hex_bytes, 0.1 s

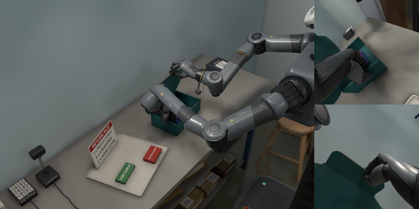R 41 901 1316, -66 57 48, -47 -82 34, 0, tips 16 40 123, 24 54 125, 6 55 124, -13 56 122. L 9 1102 1175, -1 100 0, -65 0 -76, 4, tips 17 -34 123, 24 -55 125, 6 -54 124, -13 -52 121. Camera 1165, -3 64 77, 100 4 0

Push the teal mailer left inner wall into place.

7FA7DF7F972C7FA804FFF8008008008008008008008008008008008008077F980180180182BFFF800800800800800800800800800800800800
